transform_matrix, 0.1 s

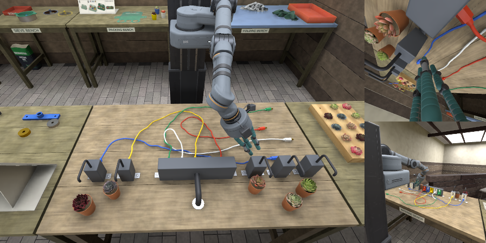R 638 238 86, 10 56 -82, -15 -81 -57, 28. Base. Camera 1082 -66 719, -69 2 -72, 3 100 0
matrix: 0.983 -0.151 0.102 0.638 -0.182 -0.809 0.559 0.238 -0.002 -0.568 -0.823 0.086; gripper: 0.028
base: 0.000 0.000 0.000

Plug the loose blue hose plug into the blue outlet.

matrix: 0.995 -0.087 0.057 0.640 -0.104 -0.813 0.573 0.282 -0.003 -0.575 -0.818 0.077
